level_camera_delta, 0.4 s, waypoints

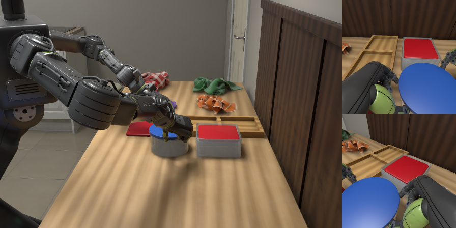R 15 509 1088, -15 84 53, 95 -1 30, 33, tips 11 14 124, 14 80 125, 6 43 69, -10 41 61, -21 40 55. L -31 511 1223, 18 82 -54, -95 0 -32, 32, tips 12 -15 124, 13 -81 125, 6 -44 71, -10 -40 63, -22 -39 57. Base. Camera 591, 0 37 93, 100 0 0

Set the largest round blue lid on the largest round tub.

R504502495501499501495t504502500i502497501m500500501r500499501l500500501 L500501505499501500498t503500500i502502500m500500500r500500500l501500501 B500501500
